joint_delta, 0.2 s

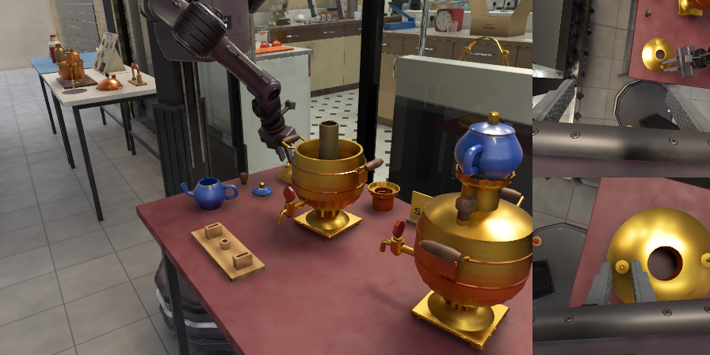R joints 79 34 -126 114 -27 -19 -108, 327 -18 55, 6 42 -91, 99 -14 0, 22. L joints 41 113 -1 141 -69 39 -54, 342 262 462, 33 -28 -90, -42 -90 13, 110. Torso joints 752. Base. Camera 932 -1118 540, -48 78 -40, 86 51 -4

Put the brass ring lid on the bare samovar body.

R487487500480507501495478 B500500500
